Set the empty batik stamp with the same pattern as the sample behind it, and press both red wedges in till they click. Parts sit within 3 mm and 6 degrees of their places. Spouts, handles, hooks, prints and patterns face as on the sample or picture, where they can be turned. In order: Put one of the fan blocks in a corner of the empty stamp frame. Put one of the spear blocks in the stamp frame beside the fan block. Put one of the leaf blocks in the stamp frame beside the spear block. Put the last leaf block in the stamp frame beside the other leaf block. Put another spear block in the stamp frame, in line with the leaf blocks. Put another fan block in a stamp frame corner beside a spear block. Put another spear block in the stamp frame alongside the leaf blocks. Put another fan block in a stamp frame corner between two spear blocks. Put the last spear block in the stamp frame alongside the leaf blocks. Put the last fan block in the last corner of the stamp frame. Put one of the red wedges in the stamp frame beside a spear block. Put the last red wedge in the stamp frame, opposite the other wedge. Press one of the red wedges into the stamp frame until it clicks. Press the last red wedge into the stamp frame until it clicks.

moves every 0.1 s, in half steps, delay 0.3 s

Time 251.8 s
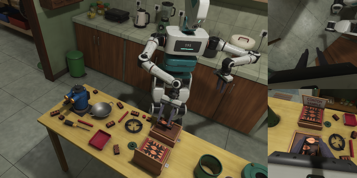C540 R564730442472582451413500550058e532668530 L685725528515599504469501595036e740663562

hold
hold
R498516501
R498530501
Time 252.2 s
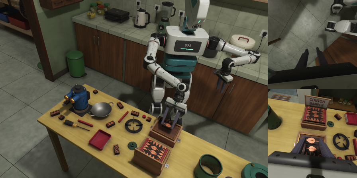C540 R567731440470582451414500551058e537669529 L685725528515599504469500595036e740663562

R501528504
R504518505
R501516504
R501518502
